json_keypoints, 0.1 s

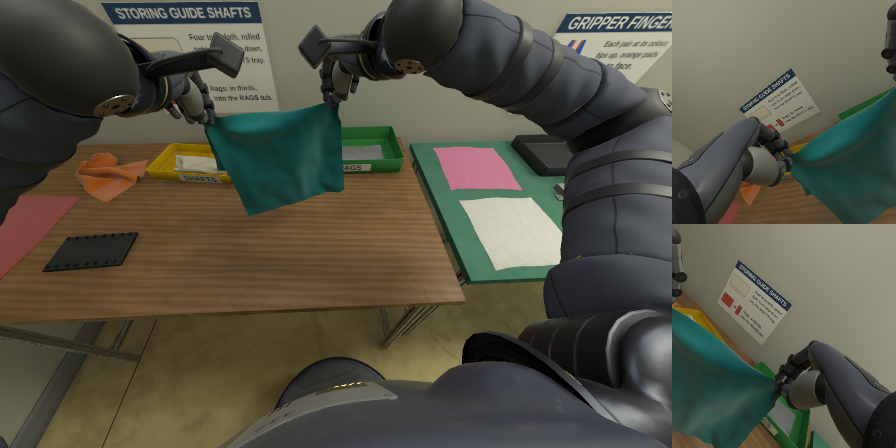R 549 -125 1172, 41 10 -91, 90 13 42, 0, tips 17 44 122, 21 57 126, 4 53 124, -13 51 122, -28 52 109. L 534 93 1172, 42 -4 -91, -91 0 -42, 0, tips 16 -45 122, 21 -58 125, 4 -55 124, -13 -52 122, -28 -54 110. Base. Head -15 52. Camera 122 -19 1359, 59 -16 -79, -26 -97 0
{"right": {"points": [499.7, -137.0, 1280.8, 540.4, -126.7, 1167.9, 558.3, -124.1, 1176.4], "thumb": [16.9, 44.3, 122.4], "index": [21.4, 57.3, 125.6], "middle": [4.3, 53.2, 124.1], "ring": [-12.9, 50.8, 121.8], "little": [-28.1, 52.3, 109.5]}, "left": {"points": [483.0, 98.0, 1280.9, 524.5, 93.3, 1167.9, 542.7, 93.4, 1176.4], "thumb": [15.6, -44.7, 121.7], "index": [20.8, -57.8, 125.5], "middle": [3.8, -55.0, 124.1], "ring": [-12.7, -51.8, 121.8], "little": [-28.0, -54.0, 109.5]}, "base": [0.0, 0.0, 0.000], "head": [-0.261, 0.909]}

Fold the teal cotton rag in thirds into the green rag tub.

{"right": {"points": [500.4, -139.1, 1280.3, 540.9, -128.6, 1167.3, 559.0, -126.0, 1175.9], "thumb": [16.9, 54.8, 118.2], "index": [20.4, 46.1, 121.5], "middle": [4.5, 52.1, 123.7], "ring": [-12.9, 51.6, 121.8], "little": [-28.0, 52.2, 109.5]}, "left": {"points": [484.2, 96.9, 1280.6, 525.5, 92.4, 1167.6, 543.7, 92.4, 1176.0], "thumb": [16.7, -53.7, 117.9], "index": [20.4, -49.1, 122.2], "middle": [4.0, -52.2, 122.9], "ring": [-12.7, -51.7, 121.8], "little": [-27.9, -54.4, 109.5]}, "base": [36.1, -1.8, -0.110], "head": [-0.262, 0.906]}
